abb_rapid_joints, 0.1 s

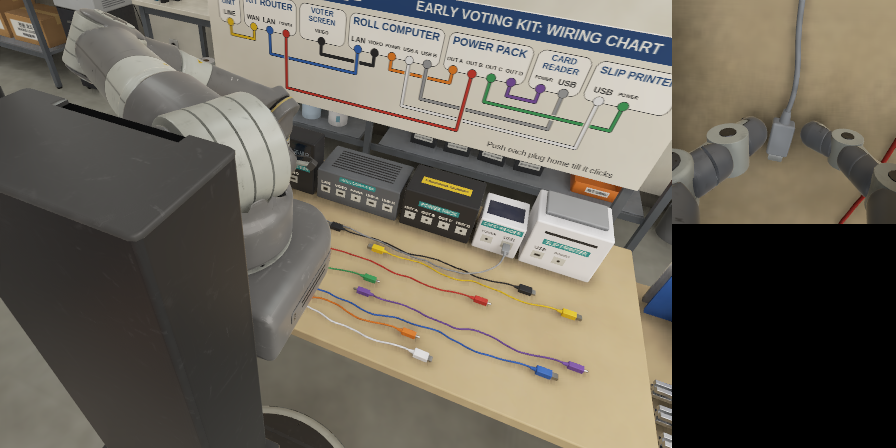R joints -66 88 -59 95 -67 -69 -20, 565 217 25, 2 3 -100, -99 -15 -2, 25, tips 0 -25 176, 30 119 162, 0 23 178, -30 124 157. Torso joints 929. Base. Camera -259 -245 775, 71 25 -66, 38 -92 6
MoveAbsJ [-66.0,88.3,-58.9,95.5,-67.5,-69.2,-20.2], vmax, fine, tool0;
g_MoveTo 24.8;
Set_thumb [0.0,-25.1,175.6];
Set_index [30.3,118.8,162.1];
Set_middle [0.0,23.0,178.0];
Set_ring [-30.3,124.3,157.1];
Set_torso [928.7];
Set_base [0.0,0.0,0.0];

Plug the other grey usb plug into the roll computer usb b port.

MoveAbsJ [-65.7,88.8,-58.6,95.1,-67.3,-68.9,-20.4], vmax, fine, tool0;
g_MoveTo 24.6;
Set_thumb [0.0,-25.3,175.6];
Set_index [30.3,124.3,156.6];
Set_middle [0.0,23.1,178.0];
Set_ring [-30.3,124.2,157.5];
